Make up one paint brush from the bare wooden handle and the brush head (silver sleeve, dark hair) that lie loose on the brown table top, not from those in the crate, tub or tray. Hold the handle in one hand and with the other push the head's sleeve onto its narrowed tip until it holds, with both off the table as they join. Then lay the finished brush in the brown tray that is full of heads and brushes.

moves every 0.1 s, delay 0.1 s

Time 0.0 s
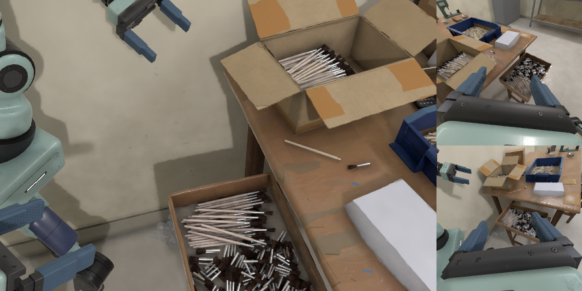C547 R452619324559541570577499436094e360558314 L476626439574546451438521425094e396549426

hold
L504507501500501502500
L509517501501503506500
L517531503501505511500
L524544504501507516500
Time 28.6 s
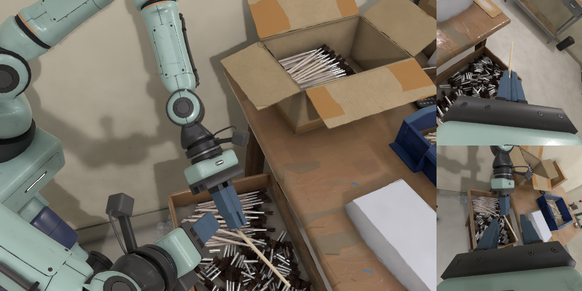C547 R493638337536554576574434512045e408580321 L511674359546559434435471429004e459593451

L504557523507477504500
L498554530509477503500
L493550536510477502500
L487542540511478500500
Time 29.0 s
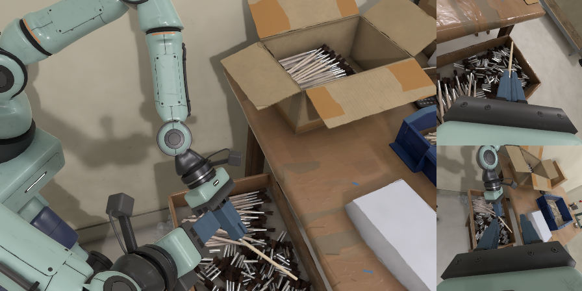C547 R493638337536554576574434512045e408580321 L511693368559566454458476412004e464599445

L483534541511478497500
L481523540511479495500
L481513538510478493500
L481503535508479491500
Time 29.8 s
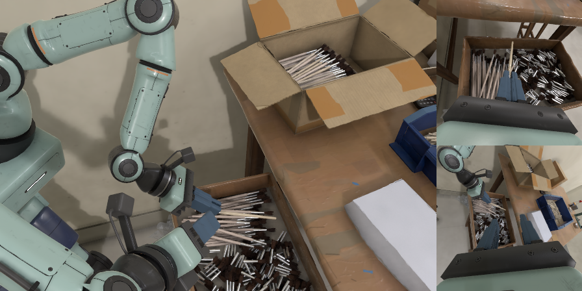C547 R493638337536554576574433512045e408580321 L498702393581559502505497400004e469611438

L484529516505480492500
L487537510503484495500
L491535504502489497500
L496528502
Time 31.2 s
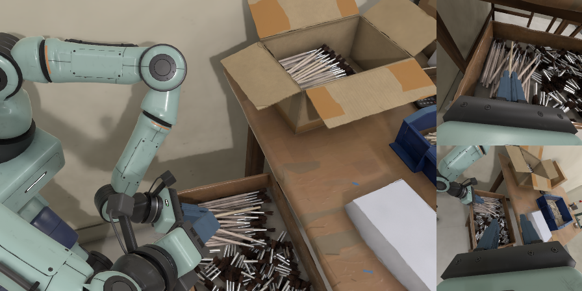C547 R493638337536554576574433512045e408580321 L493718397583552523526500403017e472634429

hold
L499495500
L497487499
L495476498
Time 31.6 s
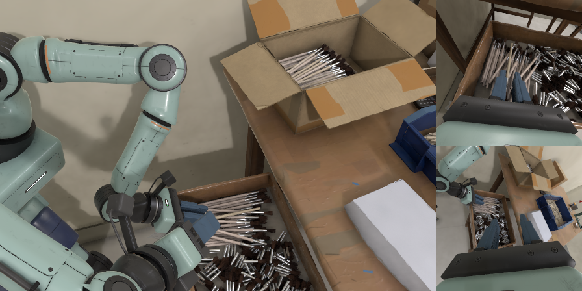C547 R493638337536554576574434512045e408580321 L493717397583552523526500403017e472633429

L493465498
L491458497
L491456498
L492462498
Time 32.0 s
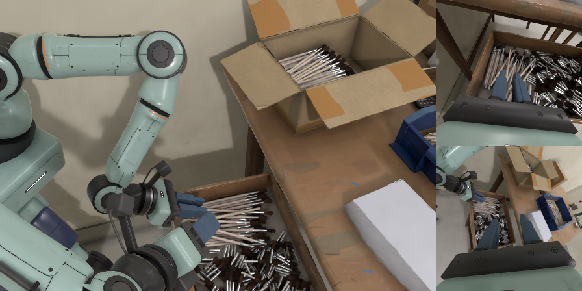C547 R493638337536554576574433512045e408580321 L491705396583552522526500403017e472623430

L494471498
L496481499
hold
hold
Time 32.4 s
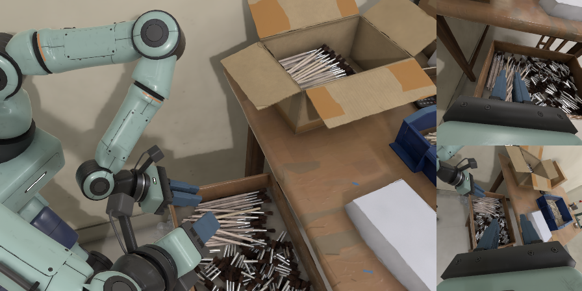C547 R493638337536554576574433512045e408580321 L489696396582552522526500403017e471617431

L500499500
hold
hold
hold
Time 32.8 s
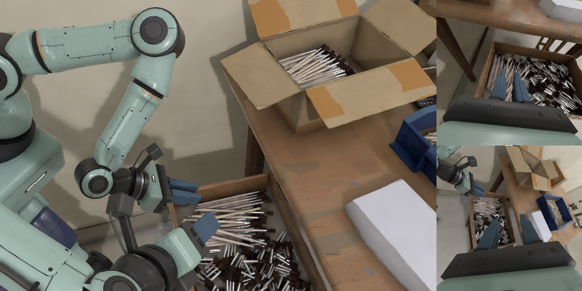C547 R493638337536554576574434512045e408580321 L488695396583552523526500403017e471617431

hold
hold
hold
hold
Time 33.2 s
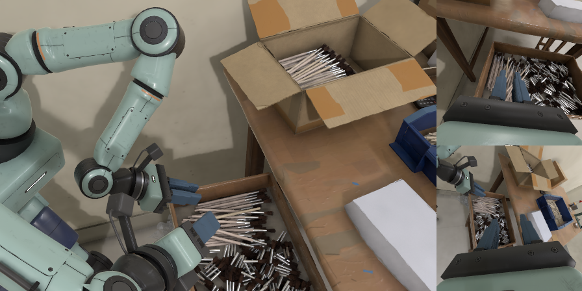C547 R493638337536554576574433512045e408580321 L488695396583552523526500403017e471617431

done
